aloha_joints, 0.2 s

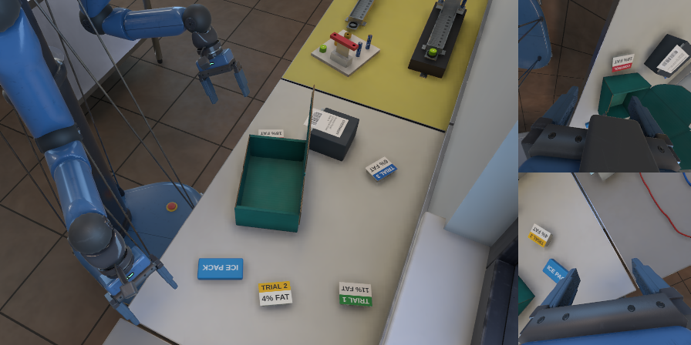R joints 49 -8 115 12 -84 166, 366 -475 969, 41 -15 -90, -54 -84 -11, 94. L joints -6 -23 130 14 -81 95, 381 131 999, 42 -28 -86, 90 3 42, 94. Torso joints 816. Base. Camera 661 -765 1900, -13 58 -81, 98 21 0
[-0.102, -0.394, 2.272, 0.244, -1.410, 1.662, 1.00, 0.861, -0.146, 2.005, 0.217, -1.466, 2.893, 1.00, 0.816, 0.000, 0.000, 0.000]

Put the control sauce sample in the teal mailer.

[-0.096, -0.393, 2.270, 0.248, -1.411, 1.657, 1.00, 0.857, -0.147, 2.007, 0.214, -1.466, 2.896, 1.00, 0.816, -0.005, -0.031, 0.029]
